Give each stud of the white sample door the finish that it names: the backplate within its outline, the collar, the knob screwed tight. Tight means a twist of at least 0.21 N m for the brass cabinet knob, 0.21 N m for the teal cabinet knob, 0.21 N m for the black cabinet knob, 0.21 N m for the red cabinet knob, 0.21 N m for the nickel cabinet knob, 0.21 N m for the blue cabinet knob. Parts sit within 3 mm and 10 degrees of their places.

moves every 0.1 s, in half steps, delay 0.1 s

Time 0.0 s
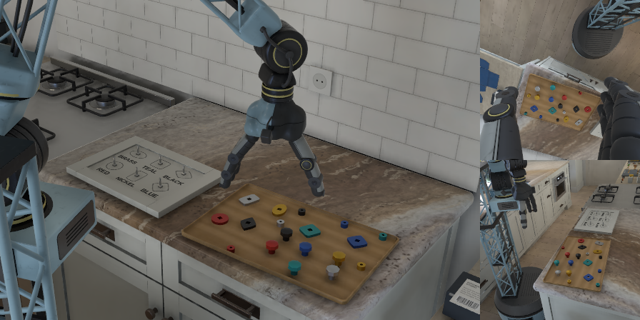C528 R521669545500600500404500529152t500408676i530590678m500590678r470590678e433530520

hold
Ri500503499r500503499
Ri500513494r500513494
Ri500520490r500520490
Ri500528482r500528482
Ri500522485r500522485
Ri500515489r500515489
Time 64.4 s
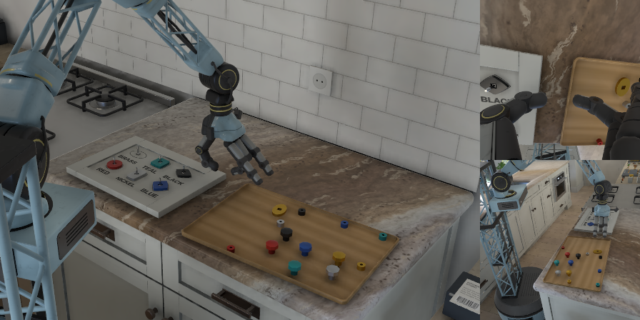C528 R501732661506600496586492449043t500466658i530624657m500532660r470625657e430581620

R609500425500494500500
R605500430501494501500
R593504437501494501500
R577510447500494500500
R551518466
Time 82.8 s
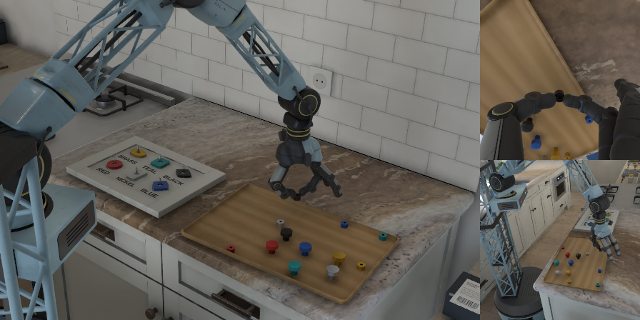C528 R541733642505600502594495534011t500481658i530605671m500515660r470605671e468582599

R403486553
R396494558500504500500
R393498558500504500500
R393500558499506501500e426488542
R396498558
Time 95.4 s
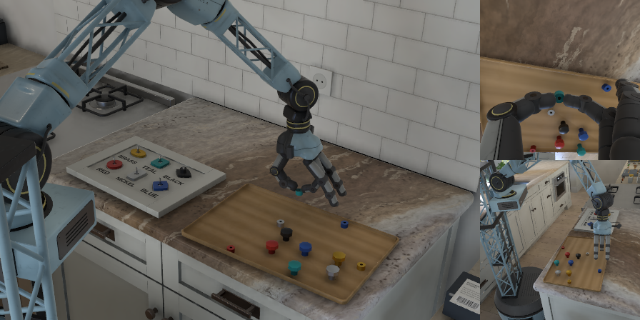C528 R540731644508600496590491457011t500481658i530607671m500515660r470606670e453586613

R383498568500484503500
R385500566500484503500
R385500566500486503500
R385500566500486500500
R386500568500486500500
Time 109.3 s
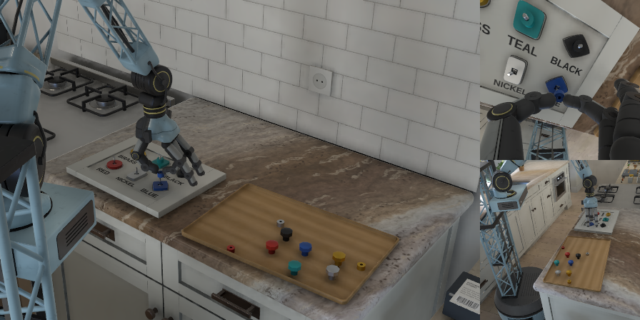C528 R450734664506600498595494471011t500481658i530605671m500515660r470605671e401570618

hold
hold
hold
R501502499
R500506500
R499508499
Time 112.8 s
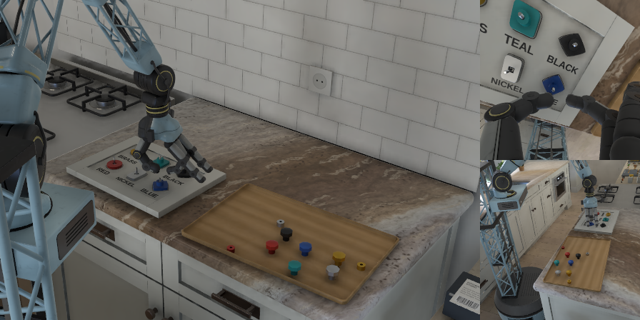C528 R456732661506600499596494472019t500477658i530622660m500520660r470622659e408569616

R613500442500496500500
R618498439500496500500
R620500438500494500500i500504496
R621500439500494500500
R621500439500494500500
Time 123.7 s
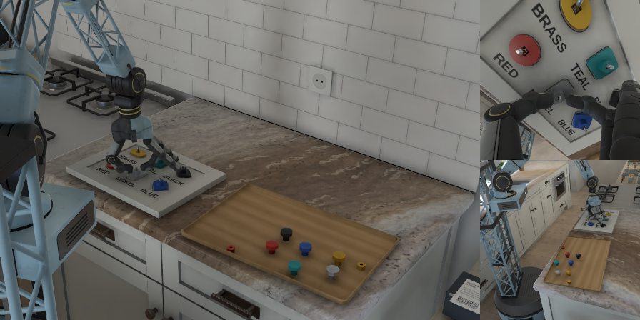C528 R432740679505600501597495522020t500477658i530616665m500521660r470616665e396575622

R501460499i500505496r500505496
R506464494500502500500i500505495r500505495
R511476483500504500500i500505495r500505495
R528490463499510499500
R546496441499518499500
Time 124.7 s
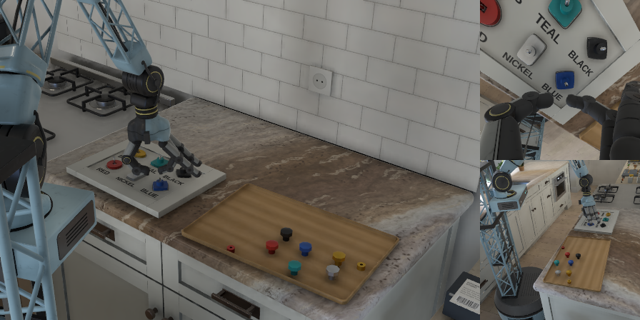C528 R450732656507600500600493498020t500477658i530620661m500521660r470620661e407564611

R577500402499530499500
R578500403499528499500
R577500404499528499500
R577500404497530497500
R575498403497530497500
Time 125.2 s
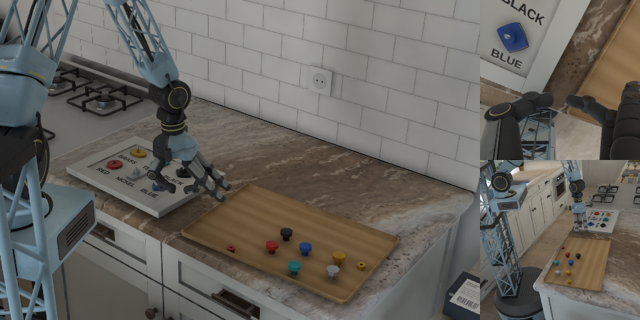C528 R470732631507600498596492472020t500477658i530620661m500521660r470620661e422560605

R575498403499530499500
R575498403500528497500
R578500403500530497500
R575500406499528499500
R567504414499526499500
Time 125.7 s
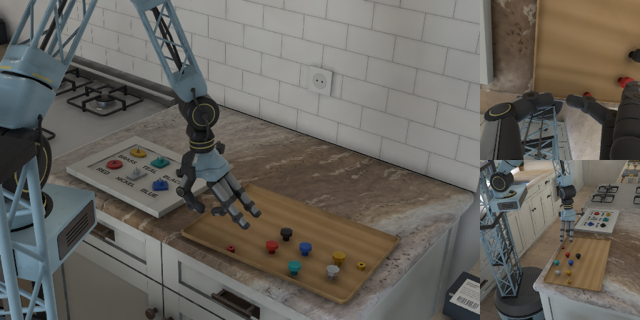C528 R490732606508600495585491448020t500477658i530620661m500521660r470620661e438559597

R556510429497522497500
R536520452499514499500
R520526474499508499500
R508522489
R503514497
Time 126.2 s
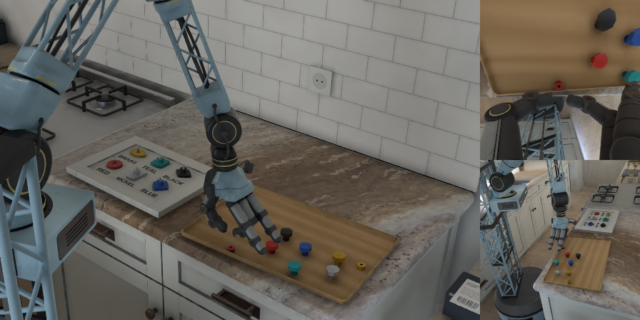C528 R501736592508599493577490437020t500477658i530620661m500521660r470620661e448563595

hold
R500502500
hold
hold
hold
R500504503
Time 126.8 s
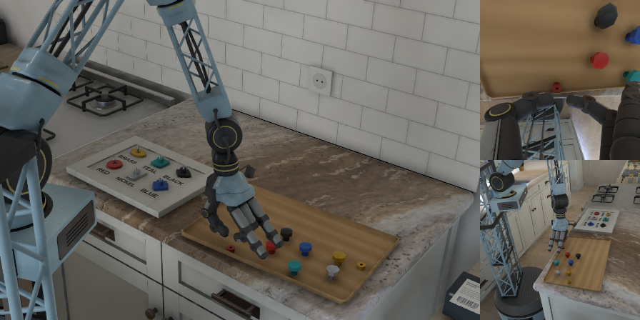C528 R501737592508599493577489437020t500477658i530620661m500521660r470620661e449563595

R499510504
R499520504
R500528503
R501534501
R500532500
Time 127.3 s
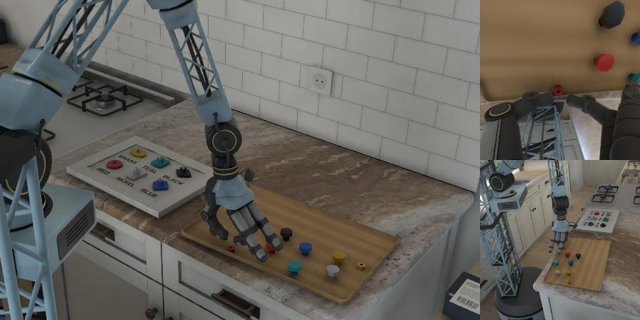C528 R501742593508599493577489437020t500477658i530620661m500521660r470620661e452567597

R499524499
R500514500
hold
hold
hold
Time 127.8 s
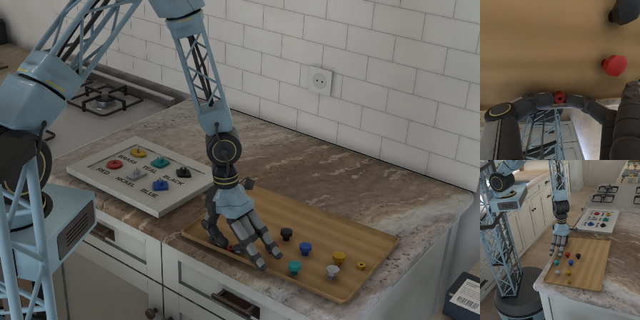C528 R501746593508599493577489437020t500477658i530620661m500521660r470620661e455570597

hold
Rt500504500m500497500
Rt500505500m500495500
Rt500505500
Rt500504500m500495500
Rt500500499i500504496m500498499r500504496
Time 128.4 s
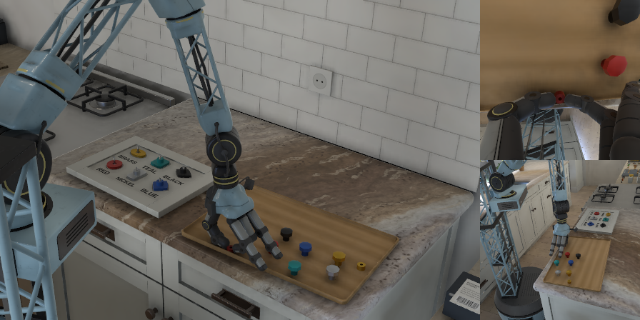C528 R501746593508599493577489437014t500481659i530620661m500518661r470620661e455569597

Rt500501498i500501499m500496497r500501499
R499498499i500498502r500498502
R500492500t500503498i500497502m500496498r500497502
R500482500i500497502r500497502
R500472500
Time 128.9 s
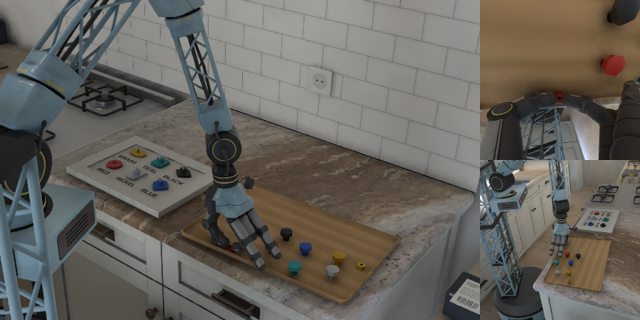C528 R501744593508599493577489437011t500481657i530616665m500516659r470616665e454568597

R499466501i500495504m500497500r500495504
R500464500i500494504r500494504
R500472500i500495503m500497499r500495503
R500480500i500499500r500499500
Ri500498501m500496498r500498501
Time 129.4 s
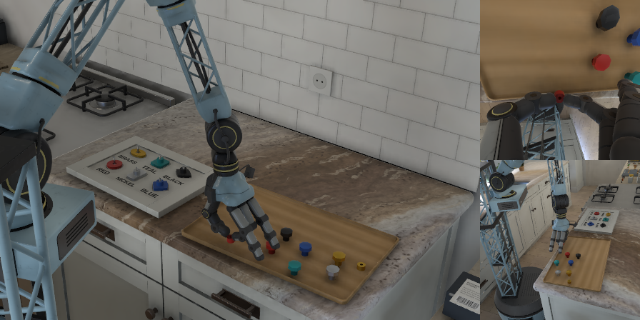C528 R501737593508599493577489437011t500481657i530609669m500516660r470609669e448563595

R500496500i500496502r500496502
hold
hold
hold
R494496506500498500500
R486490517500496500500
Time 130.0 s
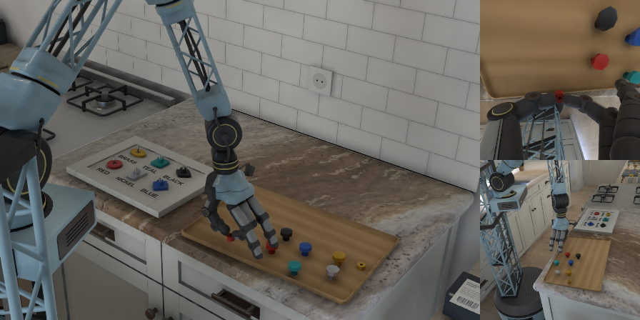C528 R501736593508599493577489437011t500481657i530605671m500516660r470605671e447563595

R468480539500490500500
R448474561500484500500
R429478581500478503500
R418486596500476503500
R413494603499474501500
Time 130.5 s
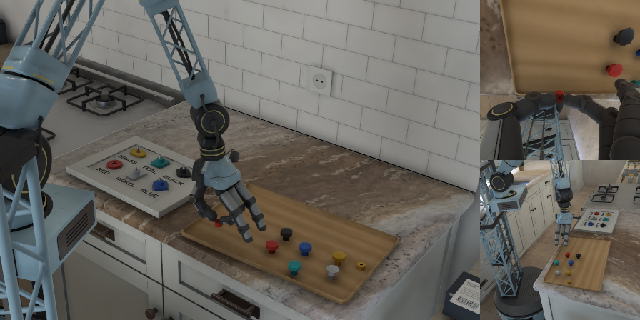C528 R489732607508600494584490447011t500481657i530605671m500516660r470605671e432559600

R412498604500474500500
R412500601501474501500
R412500599501474501500
R413500600501474501500
R412500601500474503500
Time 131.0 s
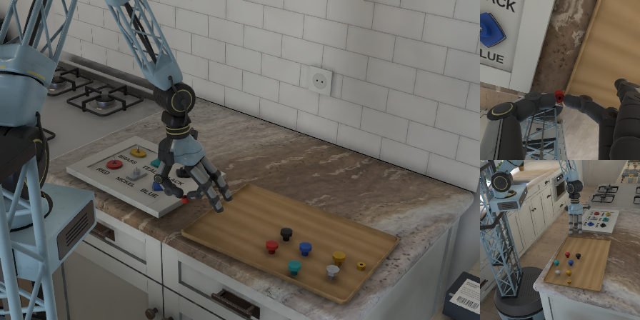C528 R466731633509600496594490468011t500481657i530605671m500516660r470605671e411561609

R412500601500474503500
R413500600501474501500
R412500601501472501500
R412500601501472501500
R415500601500474503500
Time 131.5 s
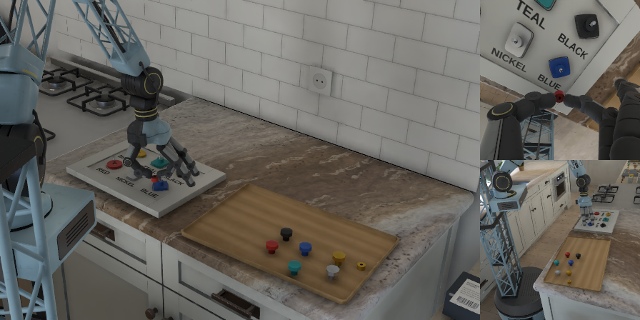C528 R443731659508600498599492491011t500481657i530605671m500516660r470605671e395566615

R413500600500474503500
R413502600501474501500
R415504599501474501500
R425508589501478501500
R437508576501482501500
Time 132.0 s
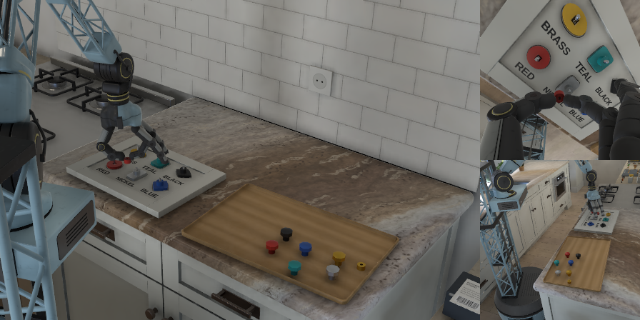C528 R421732685507600499599493514011t500481657i530605671m500516660r470605671e383575621

R458508549501488501500
R476504527500492500500
hold
hold
R501500499501500501500
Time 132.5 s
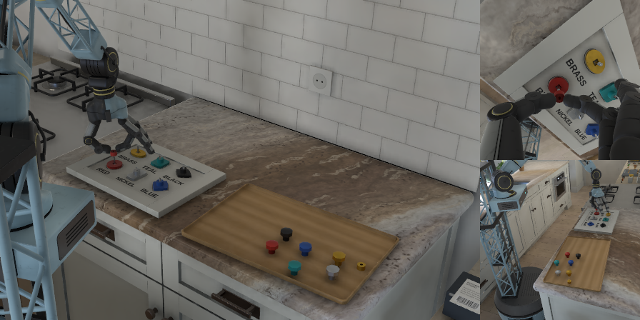C528 R413733694507600500597493522011t500481657i530605671m500516660r470605671e380578623

hold
hold
hold
R500502500
R500506500
R500510500
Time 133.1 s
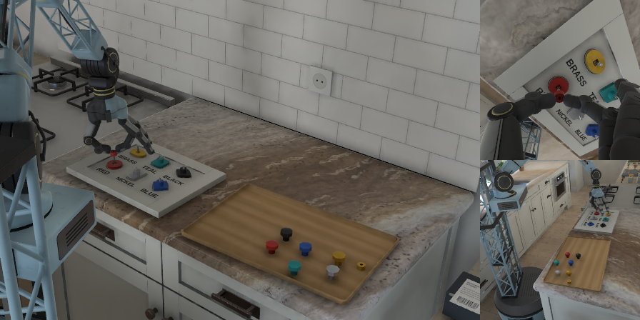C528 R413733694507600500597493523011t500481657i530605671m500516660r470605671e381578623

R500510500
R501510499t500502500m500496497
R501512499
R500516500
R500518500
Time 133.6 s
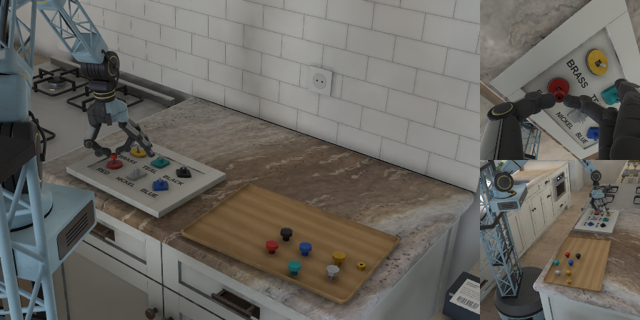C528 R413736694507600500597493523011t500481658i530605671m500515659r470605671e381580624

R500518500
R500516497501500501500
R499510499
R500506500
hold
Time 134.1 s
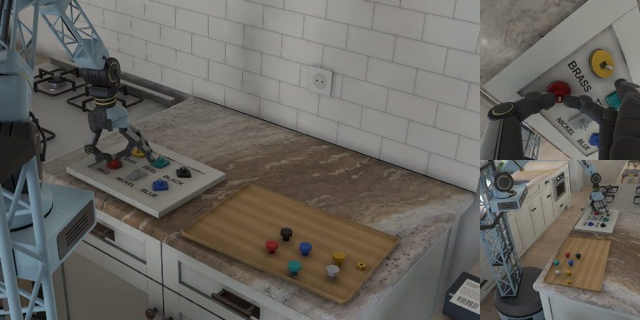C528 R413740694506600501597494522011t500481658i530605671m500515659r470605671e382582626

R500502500
hold
hold
Rt500501499m500498499
R500500500t500500501m500499500
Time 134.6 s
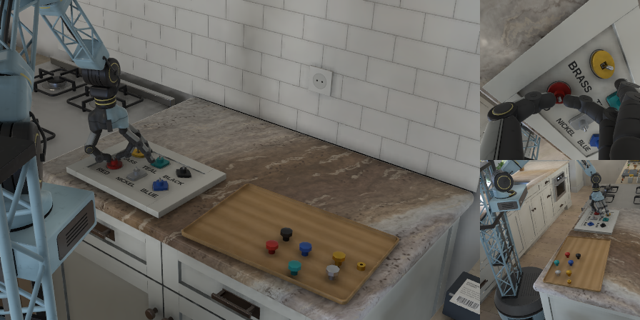C528 R413740694506600501597494522011t500481658i530605671m500515659r470605671e382582626

Rt500499500m500501500
R500498500
Rt500498500m500502500
Rt500497500i500505497m500504500r500505497
Ri500512492m500504501r500512492
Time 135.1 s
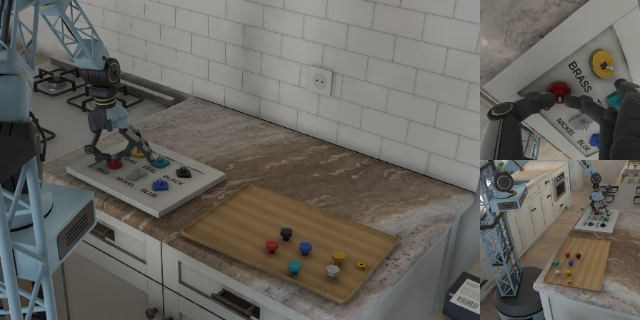C528 R413740694506600501597494522013t500480658i530605671m500517659r470605671e382582626

R501498499i500514491r500513491
R501492499i500512491r500512491
R500484500i500508493r500509493
R500468500i500504496
R501460499r500504497
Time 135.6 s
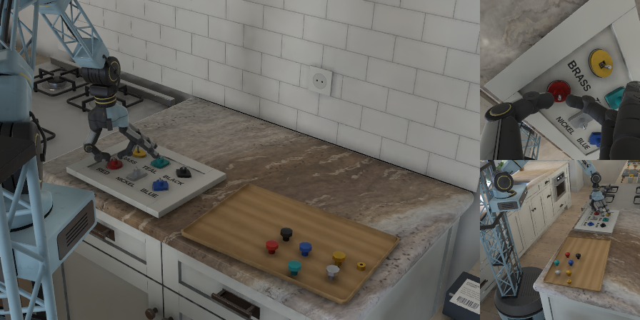C528 R413738694506600501597494522019t500478658i530619662m500520660r470622659e382580624

R508464494i500508493
R520478486r500501499
R545490471500496500500i500505496
R569496453500492500500
R593500434499492501500
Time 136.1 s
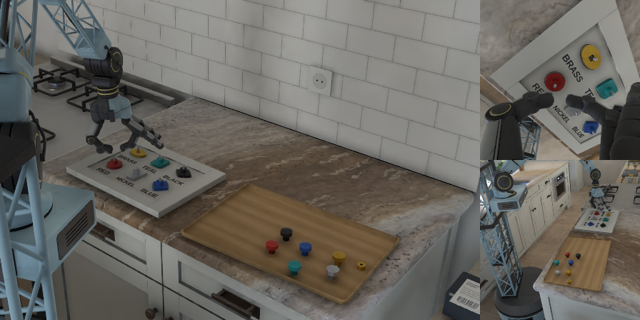C528 R419732690506600501597493524019t500478658i530625657m500520660r470624657e387574621

R605498427499492501500
R609500422499490501500
R609500422500490500500
R611500421500490500500
R609500422500490500500
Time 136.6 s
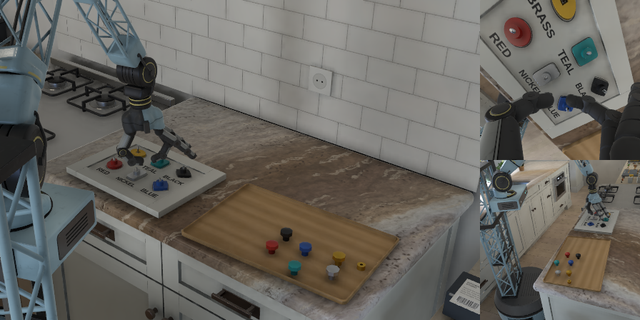C528 R446732671506600502594494532019t500478658i530624657m500520660r470624657e409567615

R609498422499490501500
R609500422499492501500
R611500421500492500500
R609500422500490500500
R609500422500490500500
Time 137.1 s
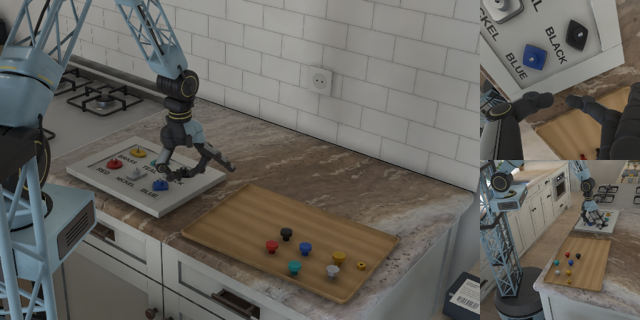C528 R474732652506600502591494541019t500478658i530624657m500520660r470624657e432564605

R609500422500490500500
R609500422500492500500
R609500422500492500500
R609500422500490500500
R609500422500490500500
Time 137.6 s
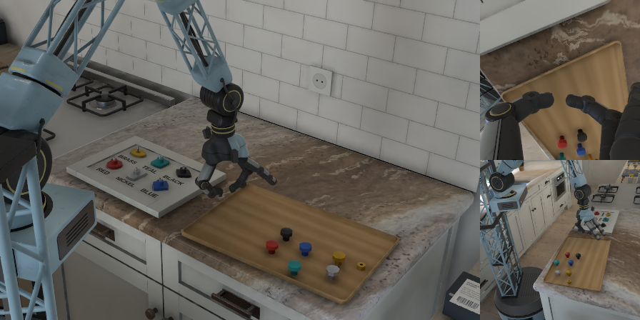C528 R502732632505600503587494548019t500478658i530624657m500520660r470624657e454564592

R609500422500490500500
R608500421500490500500
R609500422500490500500
R609500422500492500500
R609500422500492500500
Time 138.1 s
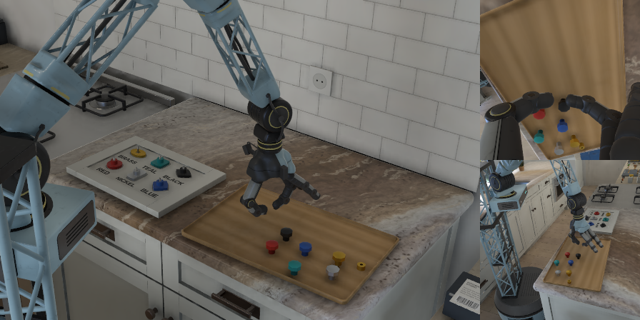C528 R531732612504600503582495556019t500478658i530624657m500520660r470624657e473568577

R609500422500490500500
R609500422500490500500
R608502424500490500500
R611500424500490500500
R607500425501492499500
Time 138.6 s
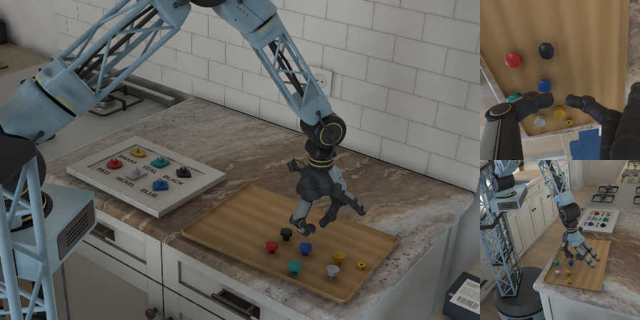C528 R559732593503600503577495564019t500478658i530624657m500520660r470624657e489576562

R595504434501492499500
R576510445
R549520464499496499500
R527524481
R508522494
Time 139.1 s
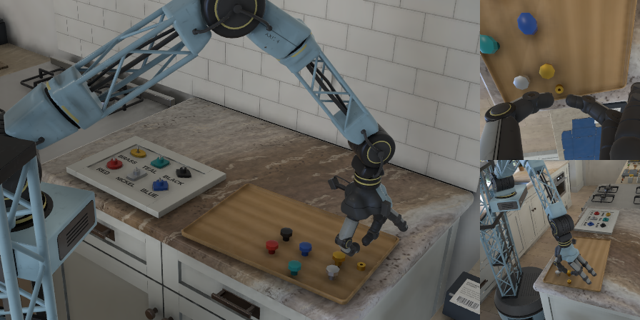C528 R579735579503600503573496568019t500478658i530624657m500520660r470624657e498585554

R501512499501500499500
hold
hold
hold
hold
